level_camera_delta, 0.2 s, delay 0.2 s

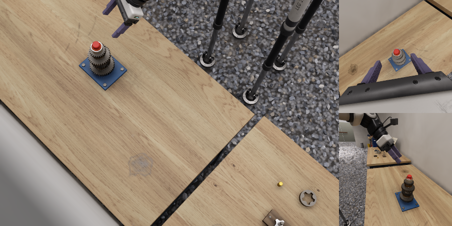R -162 1225 714, -61 75 -25, -38 0 93, 80. Base. Camera 1528, 2 95 32, 100 -2 0

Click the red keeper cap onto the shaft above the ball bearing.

done
